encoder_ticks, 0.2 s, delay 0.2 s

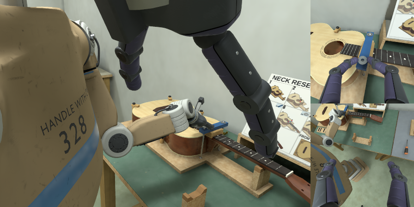R joints 125 48 -42 144 -83 46 -102, 232 -165 536, 32 46 -83, 69 -71 -13, 126, tips 0 -74 146, 0 74 147. L joints 17 -8 18 96 45 -42 63, 486 511 183, 58 60 -56, 72 -70 0, 20, tips 0 20 146, 0 -17 147. Torso joints 707. Base. Camera 181 -365 612, 10 93 -35, 100 -9 4
3472,2596,1565,3688,1101,2572,890,126,0,-74,146,0,74,147,2238,1956,2252,3141,2565,1572,2760,20,0,20,146,0,-17,147,707,0,0,2048

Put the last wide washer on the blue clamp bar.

3472,2596,1565,3688,1101,2572,890,126,0,-74,146,0,74,147,2234,1956,2255,3135,2555,1578,2770,17,0,18,145,0,-15,146,707,0,0,2048
